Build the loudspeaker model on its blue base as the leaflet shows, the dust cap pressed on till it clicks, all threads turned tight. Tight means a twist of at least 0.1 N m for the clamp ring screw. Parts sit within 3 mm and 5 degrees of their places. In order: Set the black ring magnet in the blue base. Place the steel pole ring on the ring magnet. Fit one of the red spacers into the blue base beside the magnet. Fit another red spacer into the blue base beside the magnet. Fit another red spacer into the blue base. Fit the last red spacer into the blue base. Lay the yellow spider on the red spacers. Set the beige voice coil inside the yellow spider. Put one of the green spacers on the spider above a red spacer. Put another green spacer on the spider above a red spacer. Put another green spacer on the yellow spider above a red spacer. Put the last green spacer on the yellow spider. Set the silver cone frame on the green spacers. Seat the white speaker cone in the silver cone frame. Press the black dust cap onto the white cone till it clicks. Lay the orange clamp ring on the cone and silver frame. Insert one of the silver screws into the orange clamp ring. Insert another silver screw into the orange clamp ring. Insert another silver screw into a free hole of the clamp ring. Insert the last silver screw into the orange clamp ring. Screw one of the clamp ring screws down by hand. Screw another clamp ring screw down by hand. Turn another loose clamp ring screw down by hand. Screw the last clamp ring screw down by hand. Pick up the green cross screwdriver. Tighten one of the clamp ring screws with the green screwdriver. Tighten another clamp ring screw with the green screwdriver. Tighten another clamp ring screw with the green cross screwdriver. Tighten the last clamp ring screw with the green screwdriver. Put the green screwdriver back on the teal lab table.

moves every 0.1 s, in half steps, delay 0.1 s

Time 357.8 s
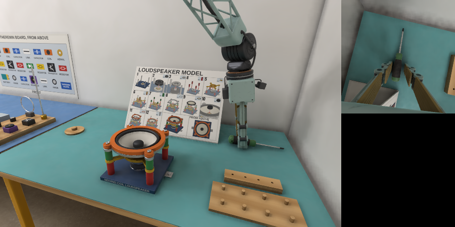C521 R574586408517599496478500402047e477441353

R500456500
R500430500500500500533
R500406500
R500400500
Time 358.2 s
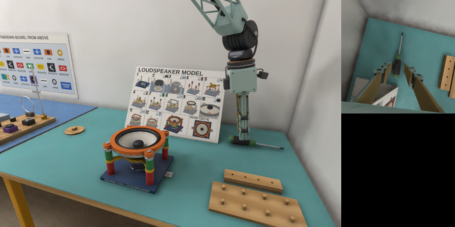C521 R574572408517598497478501402061e473435350

R500404500
R500418500
R500448500
R502474500
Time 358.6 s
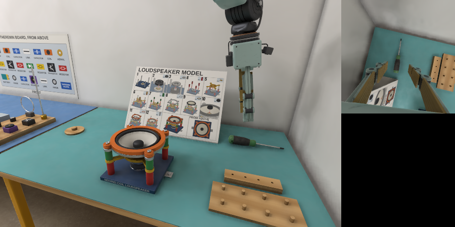C521 R574555407517598497478501402080e469428348

R500492500
hold
hold
hold
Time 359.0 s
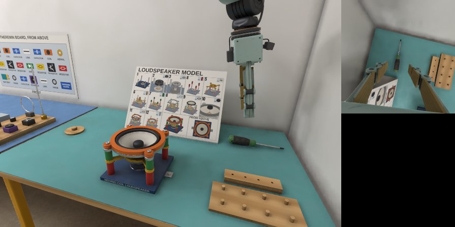C521 R574554407517599496478500402080e469428347

hold
hold
hold
hold
